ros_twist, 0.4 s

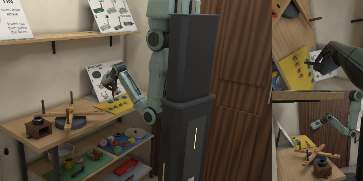R 551 -18 993, 34 -59 -73, 87 49 0, 1, tips 19 41 148, 22 68 150, 8 55 75, -14 51 68. Base. Camera -822 855 1504, 75 -59 -30, -61 -79 2

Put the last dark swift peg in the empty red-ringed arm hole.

twist: {linear: {x: -0.091, y: 0.197, z: 0.036}, angular: {x: 0.00, y: 0.00, z: -0.07}}
gripper: {position: 0.000}
thumb: {thumb_x: 0.000, thumb_y: 0.000, thumb_z: 0.000}
index: {index_x: 0.000, index_y: 0.000, index_z: 0.000}
middle: {middle_x: 0.000, middle_y: 0.000, middle_z: 0.000}
ring: {ring_x: 0.000, ring_y: 0.000, ring_z: 0.000}
cmd_vel: {linear: {x: 0.000, y: 0.000}, angular: {z: 0.000}}
